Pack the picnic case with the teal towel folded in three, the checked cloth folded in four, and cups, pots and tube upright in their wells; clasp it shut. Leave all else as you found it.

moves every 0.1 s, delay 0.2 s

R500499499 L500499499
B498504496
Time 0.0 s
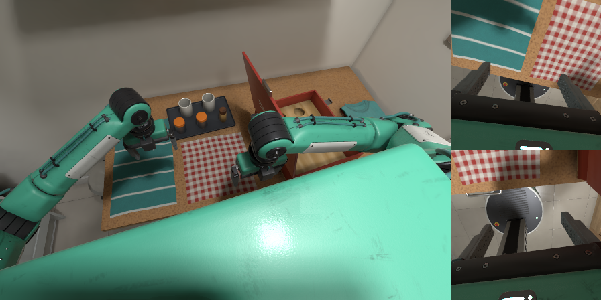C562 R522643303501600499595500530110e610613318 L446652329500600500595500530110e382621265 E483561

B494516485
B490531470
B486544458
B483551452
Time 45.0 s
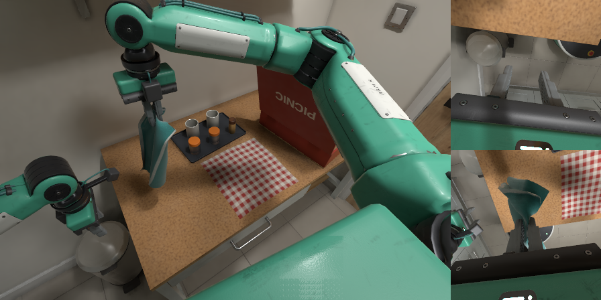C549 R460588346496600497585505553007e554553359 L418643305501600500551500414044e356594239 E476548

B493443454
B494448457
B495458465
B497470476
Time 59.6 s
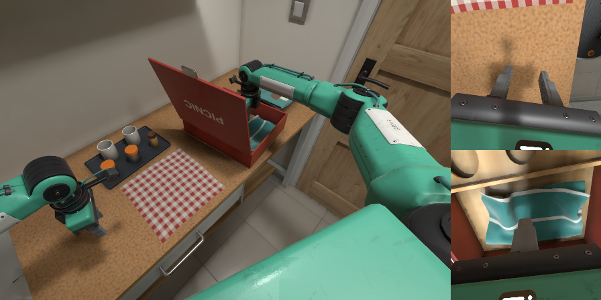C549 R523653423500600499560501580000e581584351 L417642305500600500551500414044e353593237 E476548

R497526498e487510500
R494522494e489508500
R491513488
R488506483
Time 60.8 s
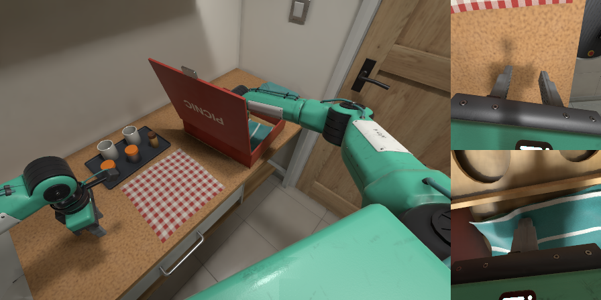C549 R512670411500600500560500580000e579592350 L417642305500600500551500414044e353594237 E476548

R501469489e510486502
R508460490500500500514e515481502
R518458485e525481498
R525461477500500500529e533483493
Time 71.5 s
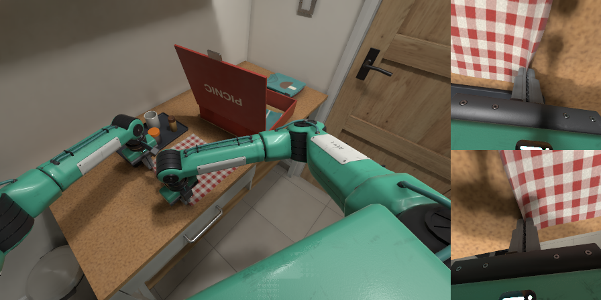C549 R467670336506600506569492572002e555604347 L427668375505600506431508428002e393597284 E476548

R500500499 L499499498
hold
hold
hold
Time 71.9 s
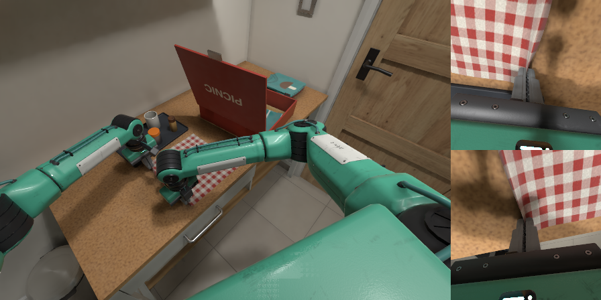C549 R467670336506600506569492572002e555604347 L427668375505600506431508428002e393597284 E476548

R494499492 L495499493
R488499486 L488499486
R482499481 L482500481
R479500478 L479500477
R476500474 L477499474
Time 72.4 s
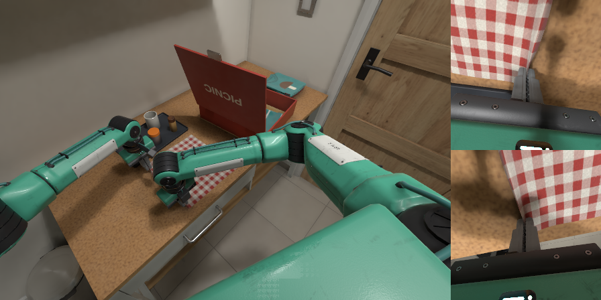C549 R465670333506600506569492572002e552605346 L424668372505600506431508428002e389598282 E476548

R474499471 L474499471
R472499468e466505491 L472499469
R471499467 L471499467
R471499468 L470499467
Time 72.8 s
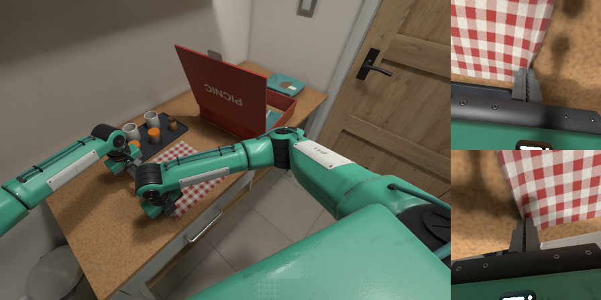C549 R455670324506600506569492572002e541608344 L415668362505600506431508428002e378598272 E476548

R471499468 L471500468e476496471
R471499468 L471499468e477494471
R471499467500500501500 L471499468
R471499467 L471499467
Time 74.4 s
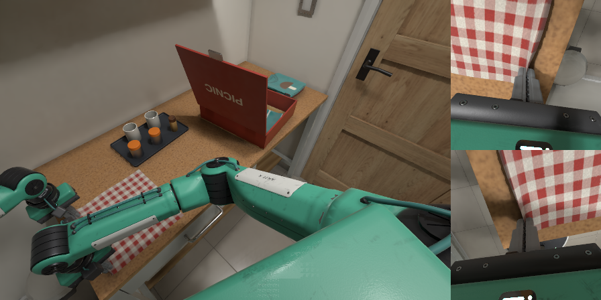C549 R419670285506600506569492572002e500613321 L378668323505600506431508428002e352593232 E476548

hold
L502498500
R502499501
hold
hold
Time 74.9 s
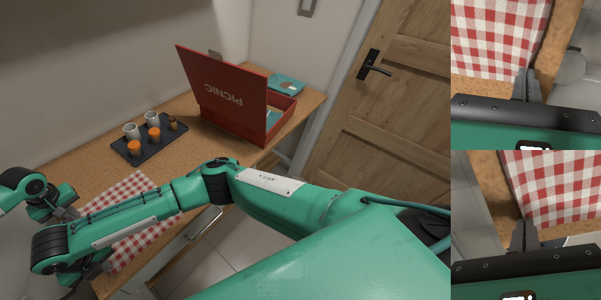C549 R419670285505600506569492572002e500613321 L379668323505600506431508428002e352593232 E476548

hold
R506493504499500501500 L506493504499500501500
R511486509498500502500 L511486510498500502500
R515481514497500503500 L515481514497500503500
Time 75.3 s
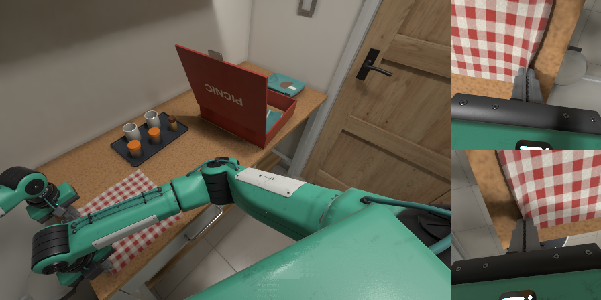C549 R419669285505600506569492572002e500613321 L379668323505600506431508428002e352593232 E476548

R517479515496500503500 L517479516496500503500e507493526
R519476517496500503500 L519476518496500503500e509491530
R520474519496500503500 L520473519496500504500
R522474521496500504500 L522474520496500505500
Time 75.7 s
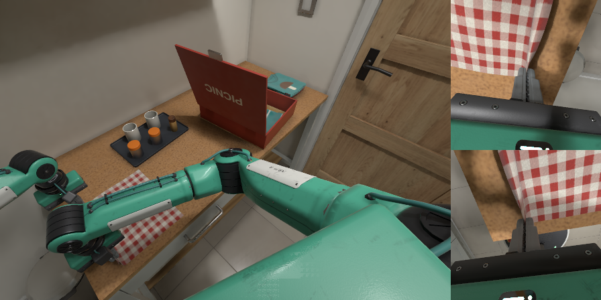C549 R425662291501600501569498572002e508612328 L384660330502600501431502428002e354591240 E476548

R523476522495500504500e532493521 L523476522496500505500
R526482524494500505500e537495520 L526481525495500505500
R527490526493500506500 L527488526493500506500
R527500526492500508500 L527499525491500509500
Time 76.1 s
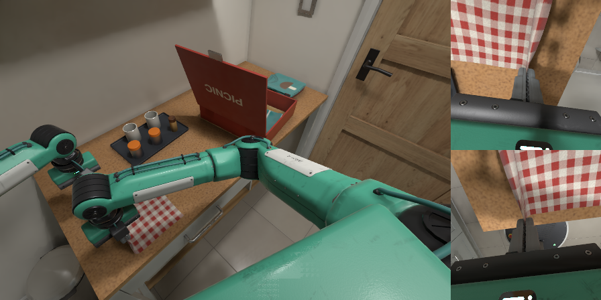C549 R434651300495600495569507572002e520609337 L393651339495600495431493428002e359588254 E476548

R525508525490500510500 L525507525490500511500
R523516522489500510500 L524515523490501511500
R522520521490500510500 L522519521491501510500
R520522519491500509500 L520520518492500509500
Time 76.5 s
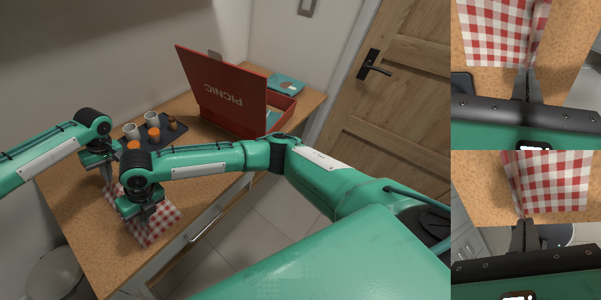C549 R444653311483597482567525570002e540611342 L404651349483597481433475430002e373587272 E476548

R518521518492500508500 L518519516492500508500
R515518515493500507500 L515518515493500507500
R513514513495501506500 L513515513495500506500
R510512510496500505500 L510511509496501505500
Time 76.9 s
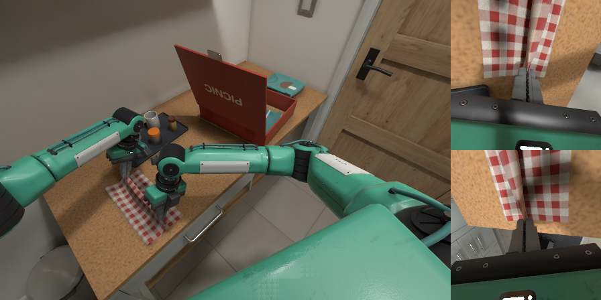C549 R452662319471591469563542565002e558617339 L412660357472591469437458435002e392589287 E476548

R507509507497500503528 L508507506497501504528
R504504503498500502500 L504504503
hold
hold
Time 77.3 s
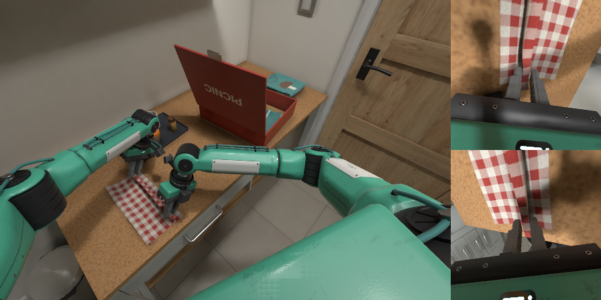C549 R456666323465587464560550562025e567620337 L416665362466587464440450438025e408591294 E476548

R499498499 L499497498
R501488503 L501486500
R503478507500499500500 L502476502501499500500
R500476511502495500500 L501476500502494500500
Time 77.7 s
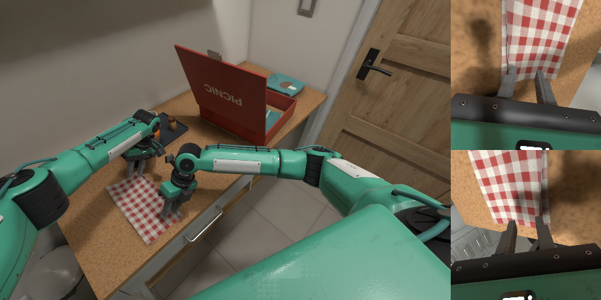C549 R456666323465586464560550562030e568620336 L416664362465587464440450438030e409592295 E476548

R494481513504491501504 L497485495504488499504e488491498
R490488513505486501500 L495491494505484499500e487496495
R489494512506483501503 L494495493506482498500e485502493
R487498512507482501500 L496499493506482498500e486504492
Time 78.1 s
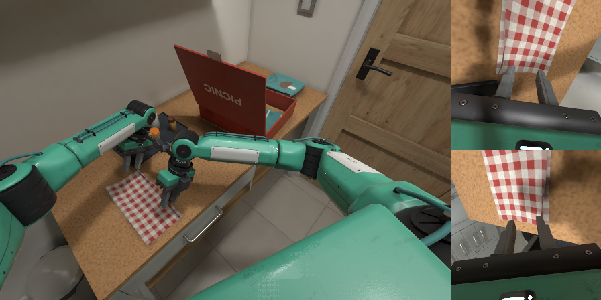C549 R455657329467587464553549569034e565616340 L415656362470588464447453429034e405588295 E476548

R485500513507482501500 L494499493507482499504
R483501514507482502500 L493500492507481499500
R484502514507483502505 L492501491506481498500
R484502514507483502500 L492502490506482498500
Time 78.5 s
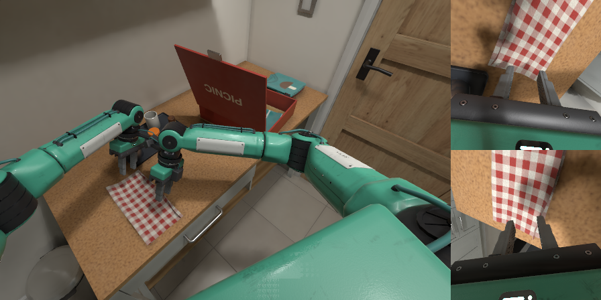C549 R449657335475590464532542585036e556612343 L413656359481592466467462414038e397588291 E476548

R484501514507482501500 L492502490506482498504
R484502514507482501500 L491502491506482499500
R483502515507482502504 L491503492506482499500
R484502515507483502500e473487502 L491503491506482498500
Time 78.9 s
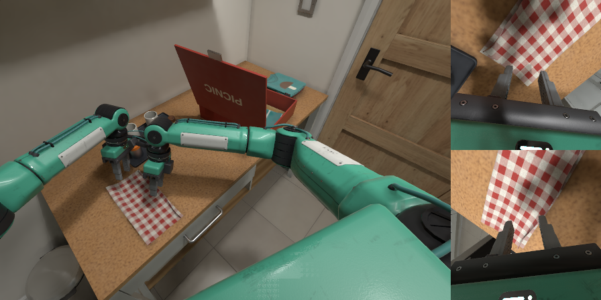C549 R443658341482593467507534594041e546608344 L410657356492595471491470405042e388591284 E476548

R484502515507483502500 L491501491507481498505
R484502514507482502500 L491502491507481499500
R484502514507482501504 L491502492506482499500
R484501515507482501500 L491502492506482498500e485504482
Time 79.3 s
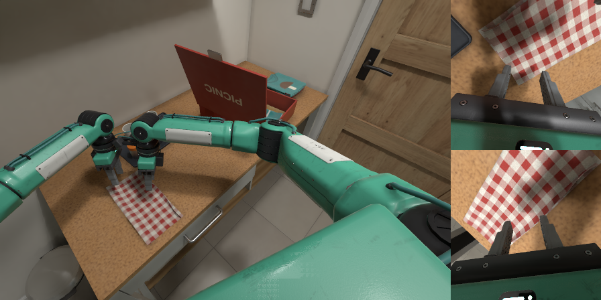C549 R435660348487595472482526595045e535603345 L406658353501598480517480404047e380594276 E476548

R484501515507483502500 L491502493506482498504
R484502515507483502500 L491501492507482499500
R484502515507482502505 L492502492507482499500
R484501515507482502500 L491501493506482498500
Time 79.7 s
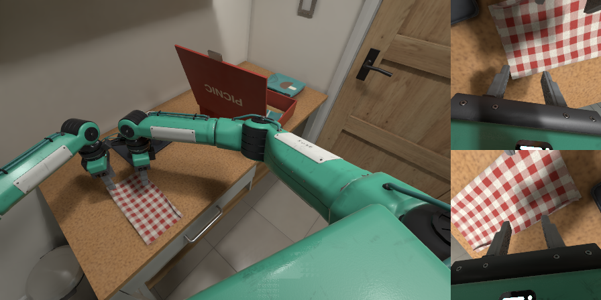C549 R428661354492597478457516589049e524599344 L402660350507599490542487410051e373597267 E476548

R483502515507483502500 L492502494506482498504
R483504514506485502500 L495505496506483499500
R483508512505487502500 L499508499505485499500
R485511508504492501500 L504511504503491499500
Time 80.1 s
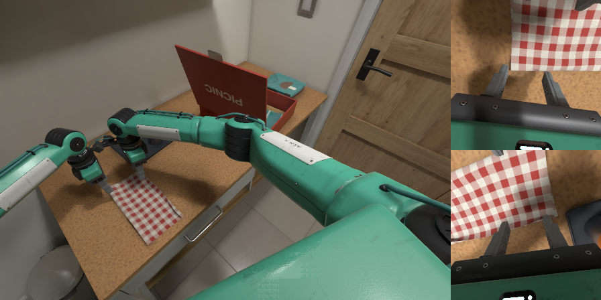C549 R421662361494599485435507576054e514595340 L398661348511599502564494423055e367600258 E476548

R487512504 L510512508
R493508501 L509508506
hold
L501499500
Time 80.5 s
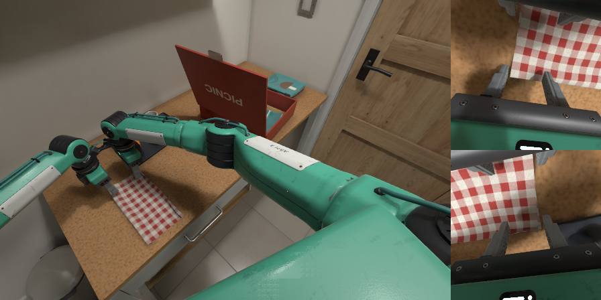C549 R414667364494599489428504569054e503594334 L400666350512599506572496430055e368603256 E476548

hold
hold
hold
hold
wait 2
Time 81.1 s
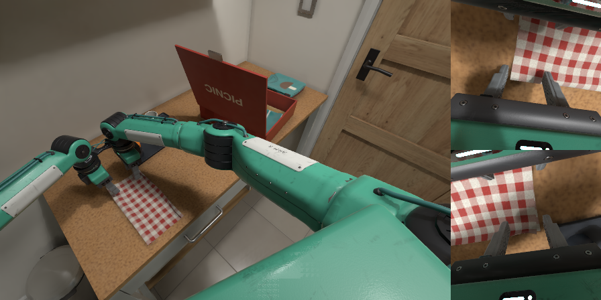C549 R414668364494599489428503570054e501594333 L400666350511599506572496430055e369604257 E476548

R501504503500501500500 L498503502
R500509505 L496508504500501501500
R500510503500501500500 L496510504
R501509502500501500500 L498509502500501500500
R501508500 L500509500500501500500
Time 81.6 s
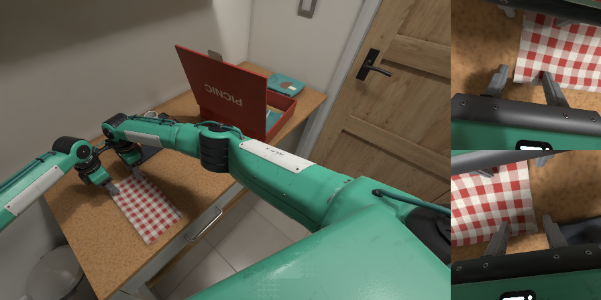C549 R414670366494599489429504570054e499594331 L399669351511599506571496430055e369604257 E476548

R502507499500501500500 L501508499
L501505499
R503503499
hold
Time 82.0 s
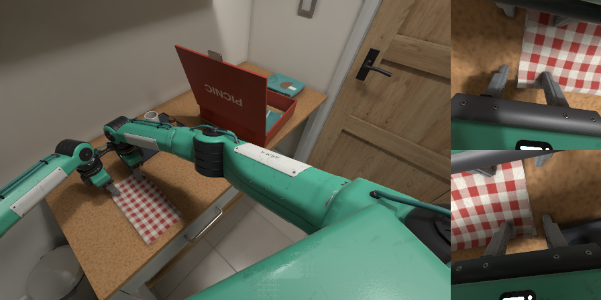C549 R413673367494599489430504571054e496595329 L398672352511599506570497429055e370606258 E476548

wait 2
R504503498 L502503498
R505503497499500500495 L503503497499500499493
R505503496 L504503497
R506503495499500499489 L505503496499500499492
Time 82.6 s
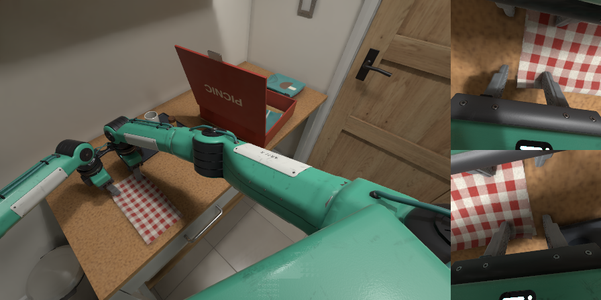C549 R413673367494599489430503571054e495595329 L398672352511599507570497429055e370606259 E476548

R506503494 L505502495
R506503495499500499493 L505502494498501499494
R506503495 L505502495
R506503495499501499494 L505502496498500499492
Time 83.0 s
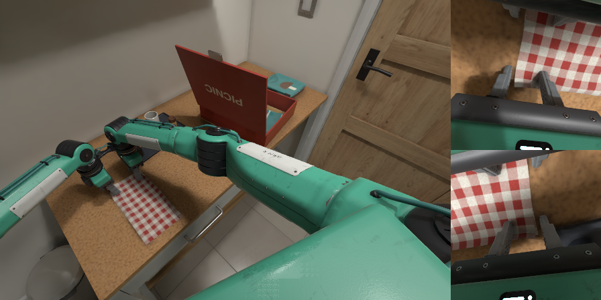C549 R414673366494599489430504571044e498596330 L399672351511599507570497429044e370606258 E476548

R507503495498501499500 L506502495
R506503495498500499490 L506502495498500498491
R507503494498500498490 L506502494498500497500
R507503494497500498490 L506502494497500497490
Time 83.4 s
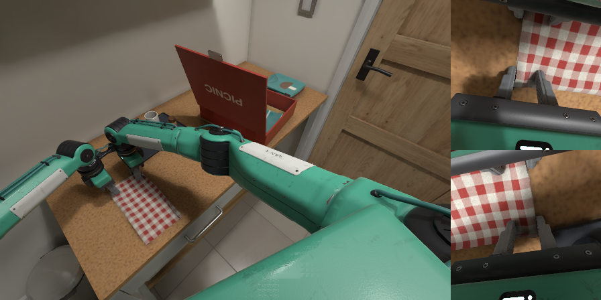C549 R415673365495599488430505571035e499596331 L399672350511599506570496429033e370606257 E476548

R508503493496500497490 L506503493496500497490
R508503493496500497500 L506502494496500497500
R506503494497500497492 L505503495497500497492
R506504495
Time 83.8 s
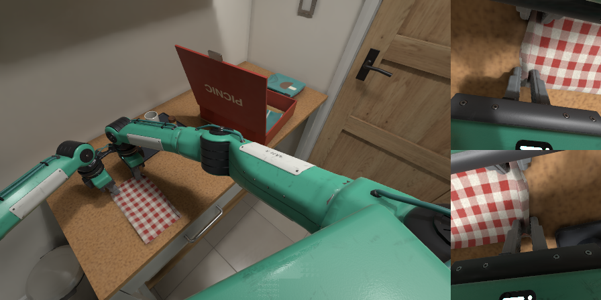C549 R416673364497599485430508571017e499596331 L401672349514599503570492429016e370606257 E476548

R506503495499500499497
R505503496499500499500
R504503497 L502503498
hold
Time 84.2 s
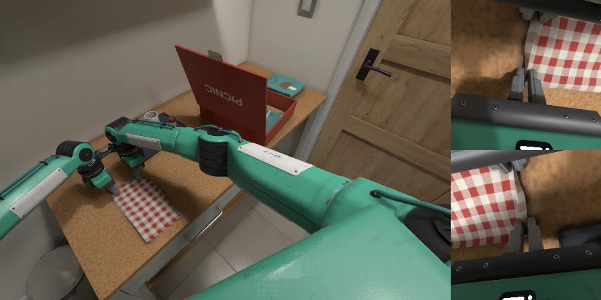C549 R417673363498599484430510571008e499596331 L402672348517599501570489429008e371606258 E476548

hold
hold
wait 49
R504500496 L502500497
R506494495 L504494495
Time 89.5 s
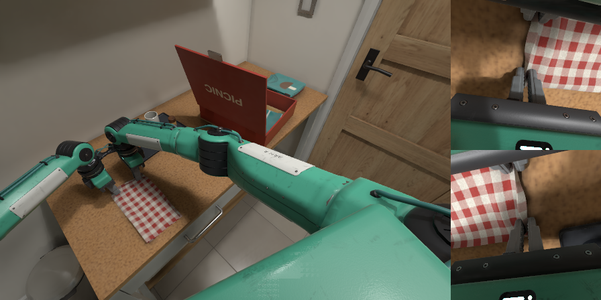C549 R417673363499599484430511571008e498596330 L402672348517599501570489429008e371606258 E476548

R507488494 L506488494500500501495e495493500
R508483494e512495512 L506483494e495492500
R506485494 L505485496500500500500
L503492498
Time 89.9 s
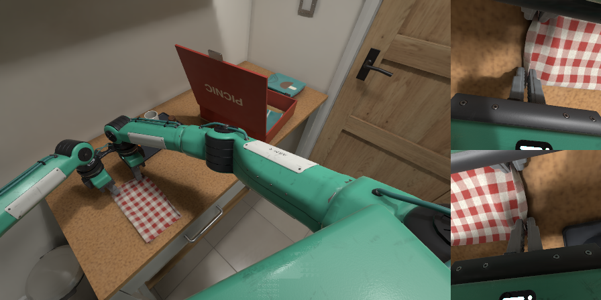C549 R419670361499599483430512571006e502596333 L403669346516599501570489429007e369605256 E476548

R502498499
hold
L501499499
hold
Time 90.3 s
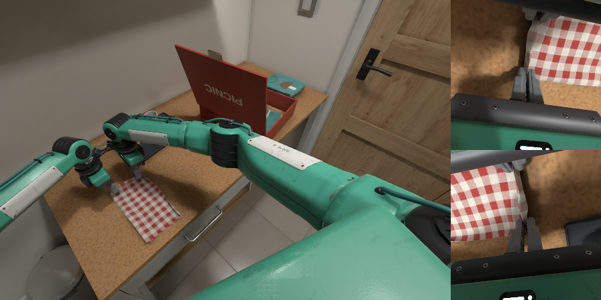C549 R419667360499599483430512571006e505595335 L404666346517599500570488429003e368604256 E476548

hold
hold
R506494495502500502500 L506494495502500502500
R511488490503500504500 L511487490504500503500
R517482486505500505500 L516482486505500505500
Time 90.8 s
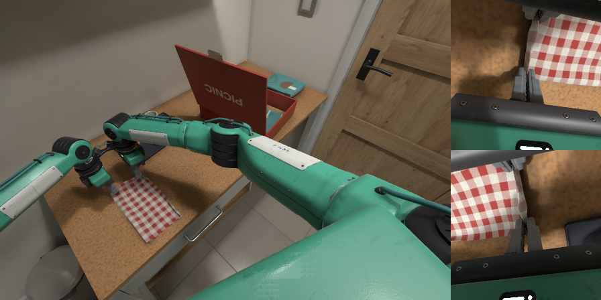C549 R419667360499599483430512571006e505595335 L404666346517599500570488429003e368604256 E476548

R519479483505500505500 L519479484505500506500
R521477481506500506500 L520478481506500506500
R522477479507500507500 L522478479507501507500
R525481476508500508500 L525481477508500508500
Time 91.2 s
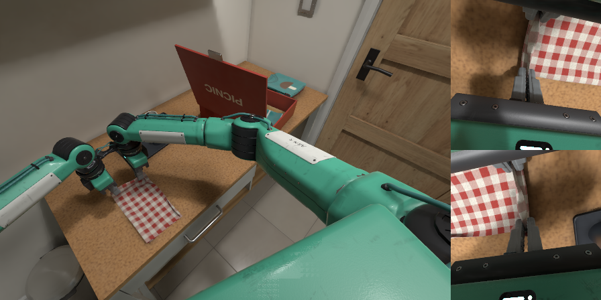C549 R425661355493599490430502571006e520596343 L409659340510599507570498429003e365603252 E476548

R527487475508500509500e540501510 L527486476508500509500
R526495477510500510500 L526495476510500510500
R523502479512500511500 L523503478512500512500
R521510480512500512500 L521511480512500512500
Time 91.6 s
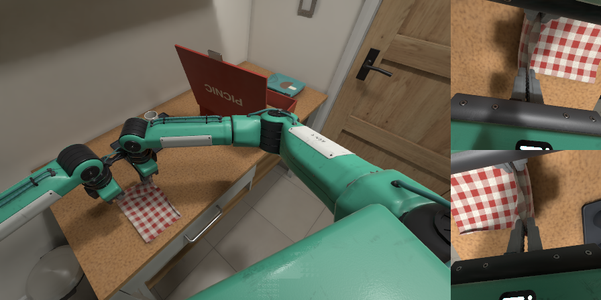C549 R435653346482598501431486571006e538597349 L419652331499598518570514430003e362602248 E476548

R521515480512500513500 L521515481512501513500
R520518481512500512500 L521518481512501512500
R519519482511500511500 L520518482512500511500
R516517485510500510500 L516517484510500510500e512516502
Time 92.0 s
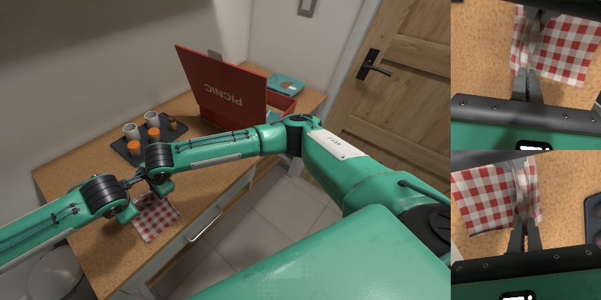C549 R444657338465592519435462566006e553602349 L428656323482592535565538434003e364607247 E476548

R514515486508500508500 L514515487508500509500e512513504
R511511489507500506500 L511511490507500507500
R508508492505500505524 L509508491505500505527
R505505495503500503500 L505504495503500502500
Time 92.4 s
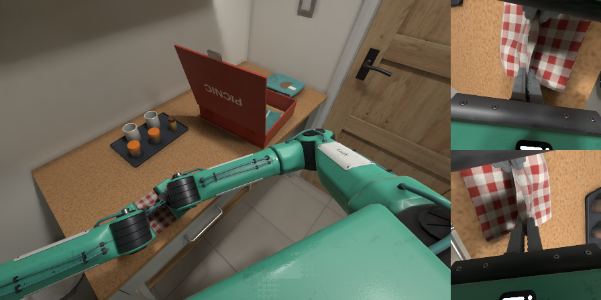C549 R450664331452582531442444559006e564611344 L435663317469582548558556441003e369614248 E476548

hold
hold
R500498499 L500498498
R503491497 L503488494
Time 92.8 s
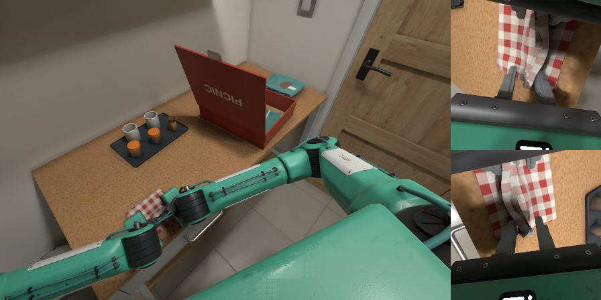C549 R453667329449578535445439557030e567614341 L437665315466578552555561444030e371617248 E476548

R505483494 L505478490
R503479494499500498500 L502473486497500498500
R498481495497500496504 L495475483494500494503
R493487498495500493500 L488481482490500491500
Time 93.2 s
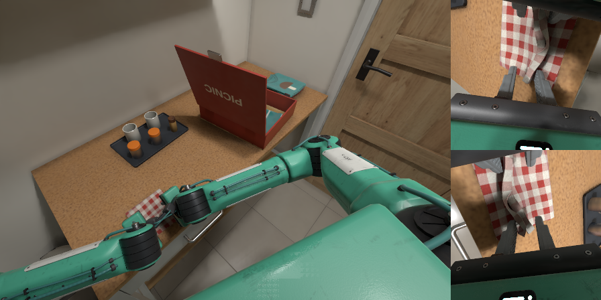C549 R454664328449578535445439557030e568613342 L438661313466578552555561444030e371617248 E476548

R491494500493501490506 L483487482488500488500
R489500502491501488500 L479491482486500487500
R487502503491501488503 L477492481486500486503e473476469
R485503504492500489500 L477492481486500487500e475475469
